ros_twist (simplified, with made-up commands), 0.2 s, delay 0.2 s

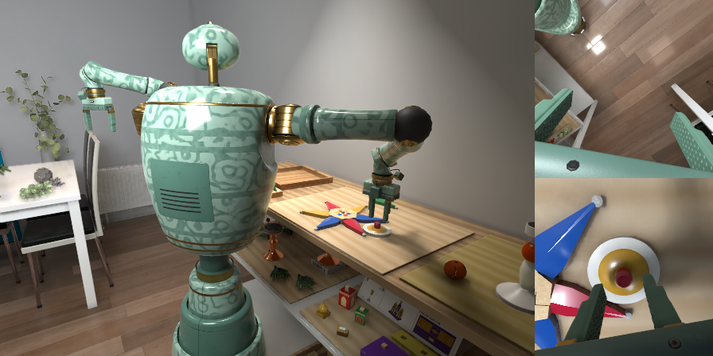R 262 -501 928, 0 0 -100, -46 -89 0, 42. L 165 580 1199, 0 0 -100, 0 100 0, 110. Base. Camera -845 -490 1372, 90 32 -28, 33 -94 0

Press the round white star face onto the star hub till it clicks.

right_twist: {linear: {x: 0.001, y: -0.001, z: -0.052}, angular: {x: 0.00, y: 0.00, z: 0.00}}
right_gripper: {position: 0.042}
left_twist: {linear: {x: 0.000, y: 0.000, z: 0.000}, angular: {x: 0.00, y: 0.00, z: 0.00}}
left_gripper: {position: 0.110}
cmd_vel: {linear: {x: 0.000, y: 0.000}, angular: {z: 0.00}}
